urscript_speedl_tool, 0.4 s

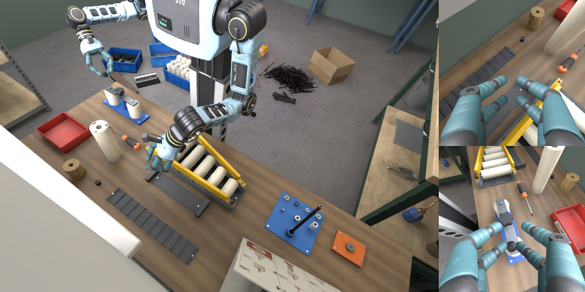R -452 608 826, 42 74 -52, -78 1 -62, 30, tips 19 -23 131, 19 23 131, -19 14 130, -19 -15 130. L -173 634 391, -56 82 -11, -20 0 98, 14, tips 19 15 131, 19 -16 131, -19 -15 131, -19 15 131. Base. Camera 1555, 6 80 60, 100 -7 0

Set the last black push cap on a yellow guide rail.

speedl(in_tool([0.006, -0.006, 0.001, 0.00, 0.00, 0.00]), a=5) # right
rq_move(187) # right
set_thumb([0.000, 0.000, 0.000]) # right
set_index([0.000, 0.000, 0.000]) # right
set_middle([0.000, 0.000, 0.000]) # right
set_ring([0.000, 0.000, 0.000]) # right
speedl(in_tool([-0.006, -0.003, -0.005, 0.00, 0.00, 0.00]), a=5) # left
rq_move(221) # left
set_thumb([0.000, 0.000, 0.000]) # left
set_index([0.000, 0.000, 0.000]) # left
set_middle([0.000, 0.000, 0.000]) # left
set_ring([0.000, 0.000, 0.000]) # left
set_base([0.004, -0.007, -0.001])
